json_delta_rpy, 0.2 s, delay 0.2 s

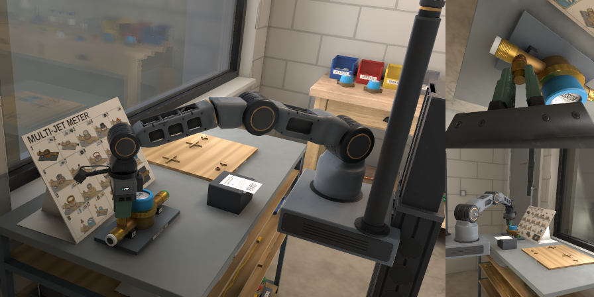R 530 428 101, 1 -1 -100, 67 -74 1, 18. Base. Camera -25 1240 694, 32 -87 -38, -92 -39 10

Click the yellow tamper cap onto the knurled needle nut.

{"arm": {"position": {"x": -0.5, "y": -0.6, "z": 2.2}, "grip": 0.35}}
